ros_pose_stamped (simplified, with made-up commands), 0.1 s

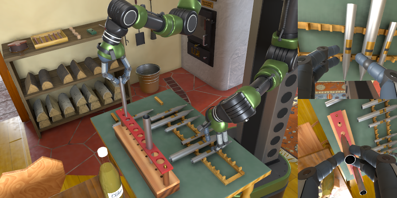R 635 59 315, -12 1 -99, -99 8 12, 6, tips 0 -12 144, 12 11 146, -12 10 146. L 371 268 79, 2 -10 -99, 14 -98 10, 27, tips 0 23 145, 12 -21 146, -12 -22 147. Base. Camera 781 863 767, -24 -79 -56, -93 35 -8
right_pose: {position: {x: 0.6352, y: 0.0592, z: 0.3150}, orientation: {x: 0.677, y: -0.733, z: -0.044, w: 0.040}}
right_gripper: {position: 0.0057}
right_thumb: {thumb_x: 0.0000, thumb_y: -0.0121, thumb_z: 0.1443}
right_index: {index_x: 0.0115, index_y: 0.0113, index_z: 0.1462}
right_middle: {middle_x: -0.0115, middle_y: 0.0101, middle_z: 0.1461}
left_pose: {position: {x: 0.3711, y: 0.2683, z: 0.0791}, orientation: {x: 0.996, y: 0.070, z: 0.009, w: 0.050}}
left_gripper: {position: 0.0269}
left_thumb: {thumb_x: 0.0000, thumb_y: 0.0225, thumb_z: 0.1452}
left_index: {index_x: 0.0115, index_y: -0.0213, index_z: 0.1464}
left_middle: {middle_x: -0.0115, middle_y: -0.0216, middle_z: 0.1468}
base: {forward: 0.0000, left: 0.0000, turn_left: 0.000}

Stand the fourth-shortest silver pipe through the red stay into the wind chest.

right_pose: {position: {x: 0.6353, y: 0.0593, z: 0.3152}, orientation: {x: 0.677, y: -0.734, z: -0.044, w: 0.040}}
right_gripper: {position: 0.0000}
right_thumb: {thumb_x: 0.0000, thumb_y: 0.0025, thumb_z: 0.1375}
right_index: {index_x: 0.0115, index_y: -0.0015, index_z: 0.1404}
right_middle: {middle_x: -0.0115, middle_y: -0.0016, middle_z: 0.1412}
left_pose: {position: {x: 0.3707, y: 0.2675, z: 0.0714}, orientation: {x: 0.996, y: 0.072, z: 0.005, w: 0.050}}
left_gripper: {position: 0.0267}
left_thumb: {thumb_x: 0.0000, thumb_y: 0.0226, thumb_z: 0.1451}
left_index: {index_x: 0.0115, index_y: -0.0214, index_z: 0.1463}
left_middle: {middle_x: -0.0115, middle_y: -0.0211, middle_z: 0.1467}
base: {forward: 0.0001, left: -0.0001, turn_left: 0.000}
